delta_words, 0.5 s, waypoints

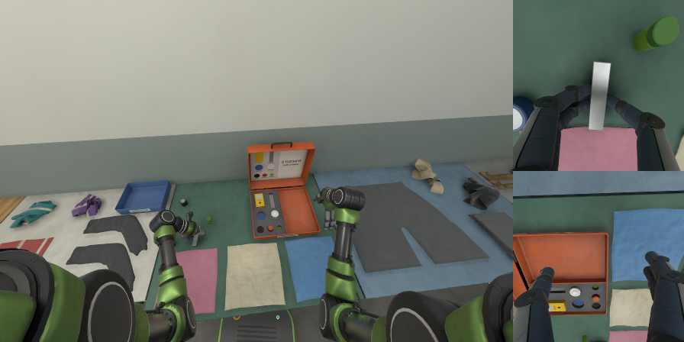R 298 717 384, 0 100 0, 17 0 -99, 126, tips 0 -75 146, 12 74 147, -12 74 147. L -310 876 338, 0 99 12, 100 0 1, 17, tips 0 18 145, 12 -17 146, -12 -17 146. Base. Camera 900, 0 74 67, 100 0 0

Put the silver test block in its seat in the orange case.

R right 0 tipaway 0 L right 5 up 21 close 16t500485494i500512496m500512496 B500500500
